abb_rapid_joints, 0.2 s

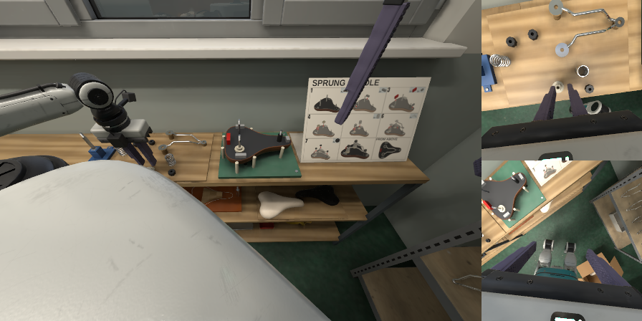R joints 139 7 -100 78 -42 98 -110, 372 10 353, 0 0 -100, 0 -100 0, 128. L joints 89 128 -91 126 85 -84 41, 197 549 61, 9 8 -99, 68 -74 0, 30. Torso joints 278. Base. Camera 130 53 467, 51 46 -73, 67 -75 0
T_ROB_R: MoveAbsJ [138.6,7.5,-99.5,77.7,-42.4,98.3,-110.4], vmax, fine, tool0;
T_ROB_R: g_MoveTo 128.0;
T_ROB_L: MoveAbsJ [89.3,127.9,-90.6,125.9,85.2,-83.6,41.0], vmax, fine, tool0;
T_ROB_L: g_MoveTo 29.9;
Set_torso [278.1];
Set_base [0.0,0.0,0.0];

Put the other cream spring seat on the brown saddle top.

T_ROB_R: MoveAbsJ [138.6,7.4,-99.5,77.6,-42.5,98.3,-110.4], vmax, fine, tool0;
T_ROB_L: MoveAbsJ [88.6,129.7,-94.2,125.5,82.8,-79.6,39.2], vmax, fine, tool0;
